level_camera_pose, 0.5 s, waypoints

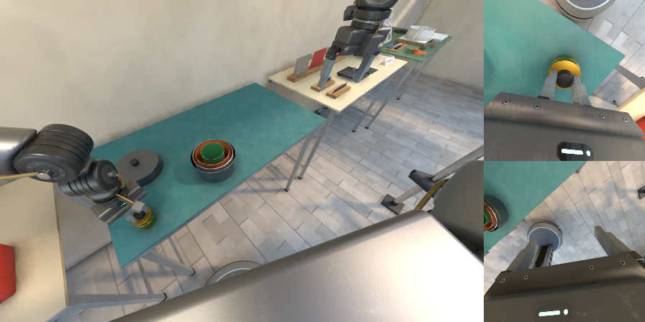R 282 211 473, 0 100 0, 96 0 29, 110. L -326 500 194, 0 100 0, -59 0 -80, 28. Base. Camera 560, 0 77 63, 100 0 0
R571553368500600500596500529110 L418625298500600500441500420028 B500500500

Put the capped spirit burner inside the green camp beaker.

R570553369500600500596500529110 L421619302500600500439500421000
